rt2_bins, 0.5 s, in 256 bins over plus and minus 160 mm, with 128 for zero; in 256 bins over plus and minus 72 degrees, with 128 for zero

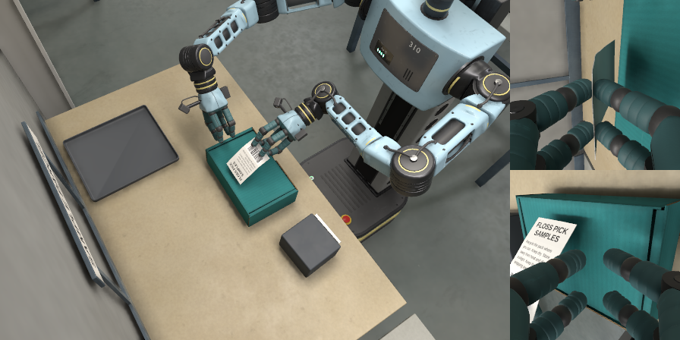R 586 -135 145, 3 62 -79, -4 -78 -62, 11, tips 18 -14 131, 19 14 132, -19 14 131, -19 -14 131. L 533 -32 164, 91 -4 -42, -42 2 -91, 0, tips 19 6 131, 19 -8 131, -19 -7 131, -19 7 130. Base. Camera 923 434 1133, -31 -38 -87, -83 56 5

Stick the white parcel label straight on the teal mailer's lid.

0 128 129 128 128 128 128 229 128 128 128 128 128 128 128 128 128 128 128 128 124 130 110 132 132 127 254 128 128 128 128 128 128 128 128 128 128 128 128 128 128 128
